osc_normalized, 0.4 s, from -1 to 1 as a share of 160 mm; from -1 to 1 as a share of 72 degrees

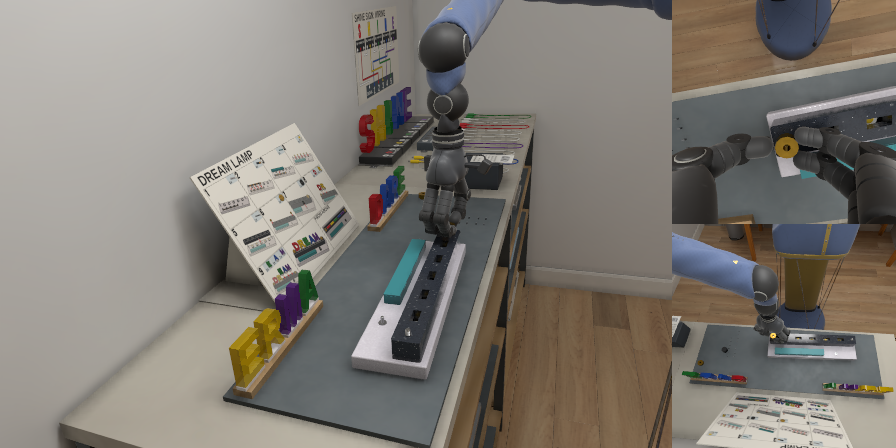R 565 -168 937, 0 0 -100, 24 97 0, 23, tips 0 -24 158, 15 21 159, -15 22 159. Base. Camera 372 836 1392, 37 -84 -39, -92 -37 -9

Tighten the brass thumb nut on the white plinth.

[0.008, 0.000, 0.000, 0.003, 0.002, 0.561, 0.68, 0.000, 0.000, 0.000, 0.000, 0.008, 0.001, 0.000, 0.008, 0.000, 0.000, 0.000, 0.000]
